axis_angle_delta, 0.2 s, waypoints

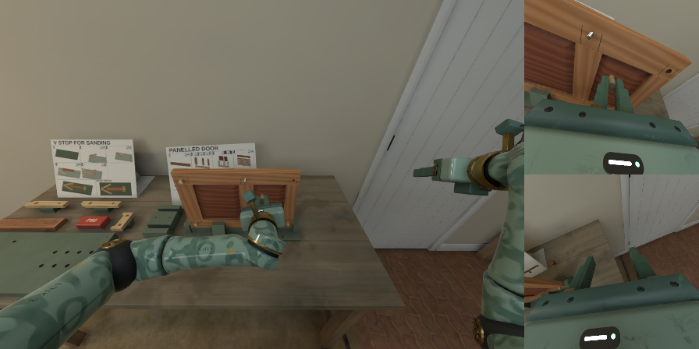R 489 -442 381, 77 -16 -62, -21 -98 0, 62. L 528 -1 255, 96 1 -28, 5 -99 14, 12. Base. Head 0 36. Camera 127 0 645, 81 0 -59, 0 -100 0

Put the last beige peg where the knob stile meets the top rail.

right position: 0.0 0.0 0.0; rotation: 0.47 -0.42 0.78 0.1
left position: 0.4 -5.5 2.1; rotation: 0.45 -0.88 -0.13 9.7; gripper: 0.0
